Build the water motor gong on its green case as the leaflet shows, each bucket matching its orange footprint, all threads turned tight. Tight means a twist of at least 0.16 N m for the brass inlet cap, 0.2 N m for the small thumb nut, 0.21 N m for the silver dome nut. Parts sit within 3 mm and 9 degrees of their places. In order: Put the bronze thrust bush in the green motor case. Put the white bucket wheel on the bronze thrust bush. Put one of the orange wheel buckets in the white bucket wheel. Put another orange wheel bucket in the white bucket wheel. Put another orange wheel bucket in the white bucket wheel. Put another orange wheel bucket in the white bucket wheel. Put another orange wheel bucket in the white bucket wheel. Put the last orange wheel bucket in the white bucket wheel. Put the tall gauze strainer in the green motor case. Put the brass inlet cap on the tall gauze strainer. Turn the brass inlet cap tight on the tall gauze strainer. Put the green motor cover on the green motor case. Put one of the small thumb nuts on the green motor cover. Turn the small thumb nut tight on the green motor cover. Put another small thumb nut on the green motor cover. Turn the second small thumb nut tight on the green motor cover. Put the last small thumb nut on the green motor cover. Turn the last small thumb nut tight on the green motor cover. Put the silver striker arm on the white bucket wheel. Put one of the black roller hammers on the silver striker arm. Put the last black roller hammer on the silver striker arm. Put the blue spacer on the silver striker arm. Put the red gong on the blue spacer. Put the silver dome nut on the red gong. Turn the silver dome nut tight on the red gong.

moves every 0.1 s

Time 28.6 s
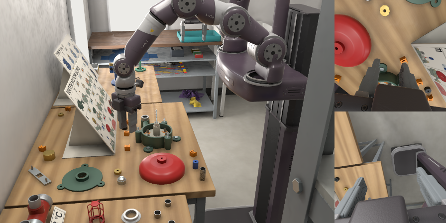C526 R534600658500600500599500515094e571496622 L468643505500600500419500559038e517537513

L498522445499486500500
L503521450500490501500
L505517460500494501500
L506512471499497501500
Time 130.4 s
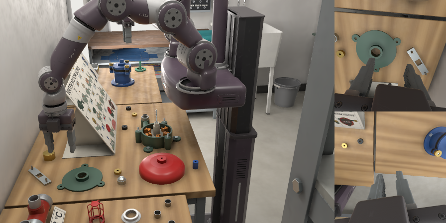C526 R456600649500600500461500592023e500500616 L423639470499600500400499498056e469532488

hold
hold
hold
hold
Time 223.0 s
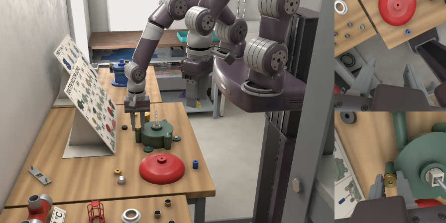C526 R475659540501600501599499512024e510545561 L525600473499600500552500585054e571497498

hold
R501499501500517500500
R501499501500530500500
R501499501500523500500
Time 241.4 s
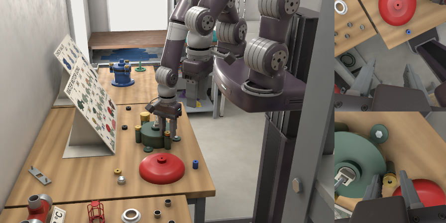C526 R504658527502600501585500447035e525539550 L525600473499600500552500585054e571497498

R501499502500496500500
R501499502500477500500
R501499501500456500500
R501499501499446500500
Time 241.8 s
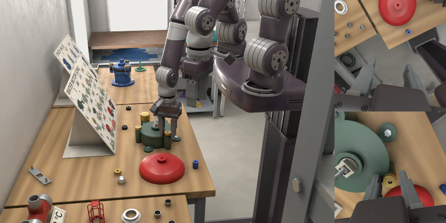C526 R504658528501600502597499478035e525539550 L525600473499600500552500585054e571497498

R500499501499443500500
R500499501499443500500
R501499501500443500500
R501500501500443499500
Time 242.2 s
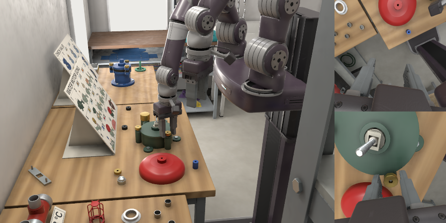C526 R504658528501600501581499559035e525538550 L525600473499600500552500585054e571497498

R501500501500443499500
R501499501499444500500
R501499501499444500500
R501499502500443500500
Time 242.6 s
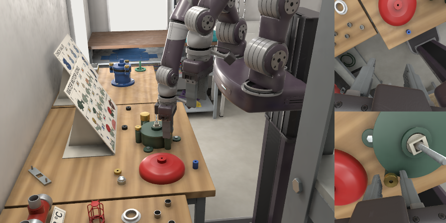C526 R504658527501600501511499599035e525538550 L525600473499600500552500585054e571497498

R501499502500443500500
R501499501500443499500
R500500501500443499500
R500500501500443500500
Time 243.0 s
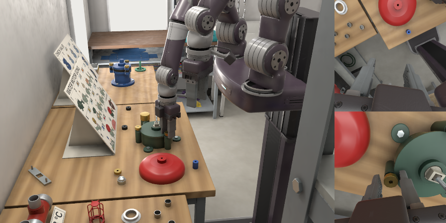C526 R504658528501600502433500574035e525538550 L525600473499600500552500585054e571497498

R501499501499443500500
R501499501499443500500
R501499501500443500500
R501499501500444500500
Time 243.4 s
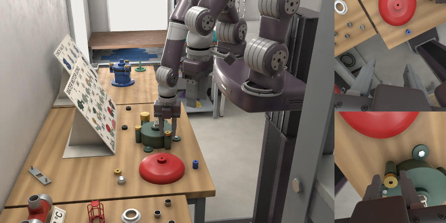C526 R504658528501600501400501498035e525538550 L525600473499600500552500585054e571497498

R501499501500443500500
R501500501500443500500
R501500501500443500500
R500499501499444499500
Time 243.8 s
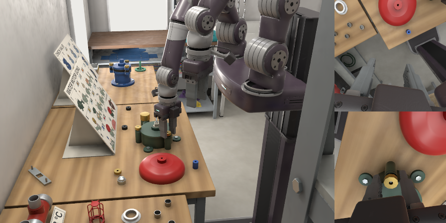C526 R504658528501600502435502424035e525538550 L525600473499600500552500585054e571497498

R500499501499444499500
R501499501499443500500
R501499501500446500500
R501499501500466500500
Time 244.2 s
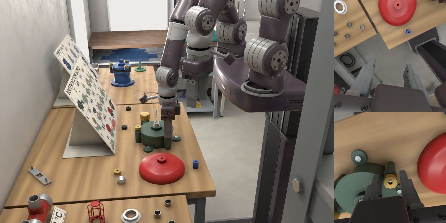C526 R504658528501600502512502401035e525538550 L525600473499600500552500585054e571497498

R501499501500488500500
hold
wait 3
R501500502
hold
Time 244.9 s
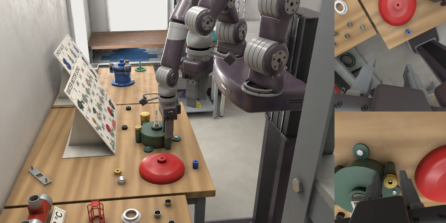C526 R504658528501600502523502403035e525538550 L525600473499600500552500585054e571497498

R500499502
hold
R501499501
R501499501499500500465
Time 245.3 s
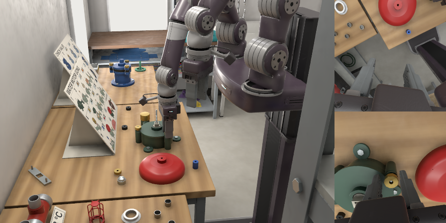C526 R504658528501600502522502403035e525538550 L525600473499600500552500585054e571497498

hold
hold
hold
R501500502500501500500
R501500502500509500500
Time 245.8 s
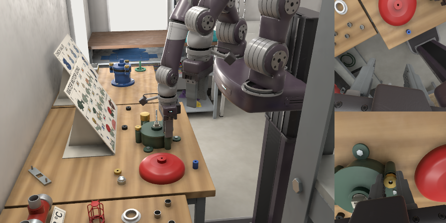C526 R504658528501600501522501402023e525538550 L525600473499600500552500585054e571497498

R501500502500519500500
R501500502501536500500
R501500502501552500500
R501500502501558501500
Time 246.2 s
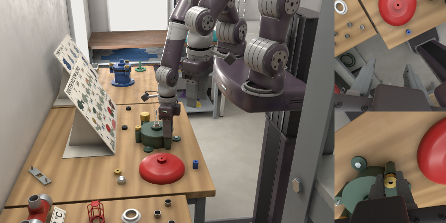C526 R504658528501600501472501404023e525538550 L525600473499600500552500585054e571497498

R501500502501559501500
R501500503501560500500
R501500503501560500500
R501500503501560500500
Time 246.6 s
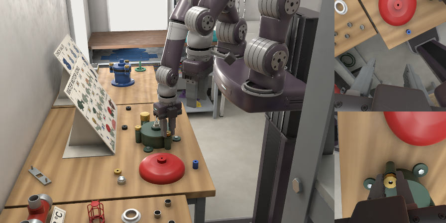C526 R504658528501600501408501461023e525538550 L525600473499600500552500585054e571497498

R501500503501560500500
R501500503501559500500
R501500503501559500500
R502500503501560500500
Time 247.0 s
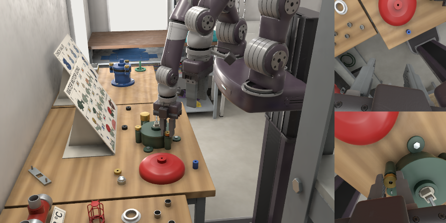C526 R504658528501600501412500547023e525538550 L525600473499600500552500585054e571497498

R502500503501560500500
R502500503501559500500
R502500503501559500500
R502500503501559499500
